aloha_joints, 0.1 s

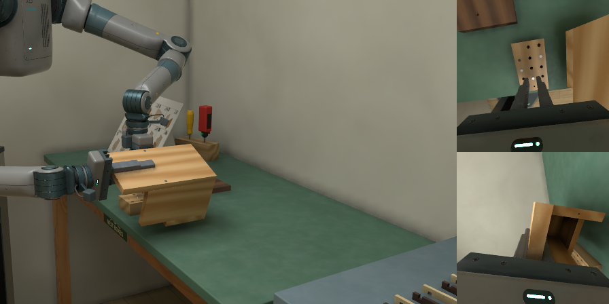R joints -20 9 9 112 99 -44 26, 494 -188 194, 78 63 0, -24 29 -93, 18. L joints 71 16 -115 112 60 -71 143, 412 16 81, 0 0 -100, 61 -79 0, 20. Torso joints 880. Base. Camera 812 -1563 599, -8 97 -25, 100 9 3
[1.238, 0.273, -2.000, 1.947, 1.054, -1.238, 2.492, 0.16, -0.353, 0.166, 0.161, 1.959, 1.724, -0.769, 0.460, 0.14, 0.880, 0.000, 0.000, 0.000]

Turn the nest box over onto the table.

[1.238, 0.274, -2.001, 1.950, 1.053, -1.239, 2.494, 0.16, -0.335, 0.194, 0.173, 1.898, 1.844, -0.765, 0.764, 0.00, 0.880, 0.000, 0.000, -0.001]
